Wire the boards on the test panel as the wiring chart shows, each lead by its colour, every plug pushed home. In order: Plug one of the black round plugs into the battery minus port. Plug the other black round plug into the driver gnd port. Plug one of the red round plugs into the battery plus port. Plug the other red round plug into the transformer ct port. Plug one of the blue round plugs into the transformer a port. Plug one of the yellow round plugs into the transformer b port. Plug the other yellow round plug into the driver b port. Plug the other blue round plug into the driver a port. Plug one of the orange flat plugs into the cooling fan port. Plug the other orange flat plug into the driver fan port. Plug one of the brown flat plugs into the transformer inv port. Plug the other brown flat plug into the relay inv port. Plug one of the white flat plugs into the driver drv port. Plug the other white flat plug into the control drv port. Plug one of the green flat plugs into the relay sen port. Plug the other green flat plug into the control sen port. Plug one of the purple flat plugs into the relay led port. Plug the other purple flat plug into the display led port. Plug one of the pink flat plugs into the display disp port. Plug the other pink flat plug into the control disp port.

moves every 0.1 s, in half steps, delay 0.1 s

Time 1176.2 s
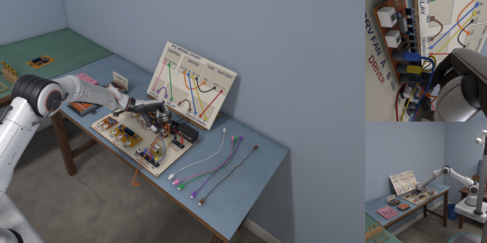C542 R505712469567556452564488576000t524552654i526580656m509564589r485560580l469559573e415616391

hold
R500498497
R500500497
R502506496501500502500
R502514496
R502518496
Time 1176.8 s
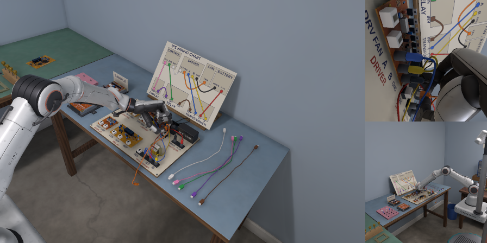C542 R505713469567557452564488576000t524552654i526580656m509564589r485560580l469559573e415617392

R500514497
R500506497
hold
hold
Rt504520490i504482490r500501500
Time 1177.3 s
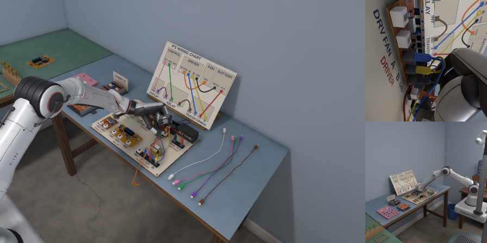C542 R506715469567557452564488576000t524552654i526580656m509564589r485560580l469559573e416618392

R500504497t504525486i505477486
R497508497505500496500t504526486i505476486
R495514497509500492500
R493518495509500492500r500501499
R495520494508500494500
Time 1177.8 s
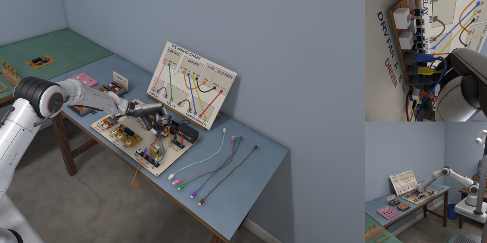C542 R505717469569557455564482575000t521553654i526579655m509564589r486561580l469559573e416619393

R497522493506500495500
R498524491503500497500
R498524491
hold
hold
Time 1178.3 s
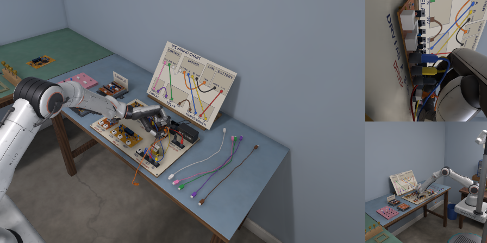C542 R505718469571556457563477574000t519553653i526580656m509564589r486561580l469559573e415620393

R499518493500500500500
hold
hold
R499510493
R499504493t508517491i504483490m500499503r500499502l501499502
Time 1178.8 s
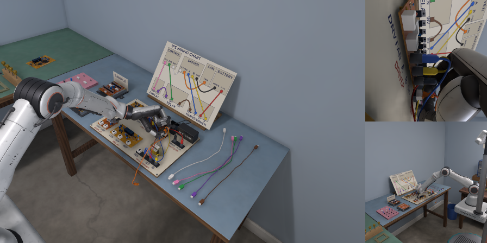C542 R505718469571556458563476574000t519553653i526580656m509564589r486561580l469559573e415620393

Rt506504498i501496497m500497510r500499505l501497508
R499504493t505494501i499506501m500497513r500497512l501498506
Rt504493502i499507501m500499507r500498507l501498509
R498502494t504492502i499507501m500500503
R493492503t501496501m500500503r500500503
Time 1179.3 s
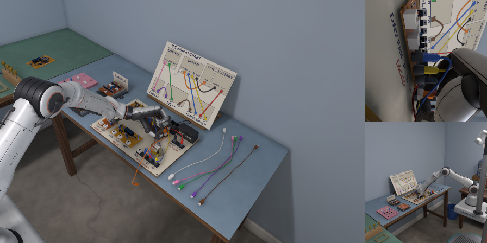C542 R505719468571556457563477574004t524548655i525585656m509561601r486558590l470556582e415619393

R485480510t500499500m500500503
R480468514m500501503r500500503l500500501
R479458515503500500500i500499500m500501502r500499502
R476448515t500501500i500498500
R476446512
